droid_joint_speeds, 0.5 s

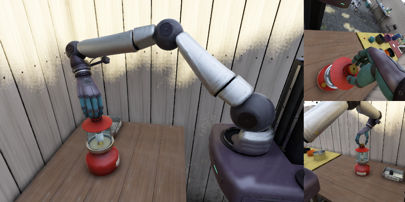R joints 32 57 35 51 -2 103 -132, 577 -105 1096, 1 1 -100, -60 80 0, 39, tips 15 20 124, 21 74 125, 4 74 125, -13 74 121, -27 76 109. Torso joints 769. Base. Camera 311 483 1457, 8 -88 -46, -100 -9 1

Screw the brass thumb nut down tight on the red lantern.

[-0.10, 0.05, 0.00, -0.10, -0.17, 0.16, -0.27, 0.90, 0.002, 0.038, -0.007, -0.002, -0.024, -0.003, 0.000, -0.017, -0.003, 0.000, -0.017, 0.000, -0.001, -0.018, 0.000, 0.000, 0.000, 0.000, 0.000]
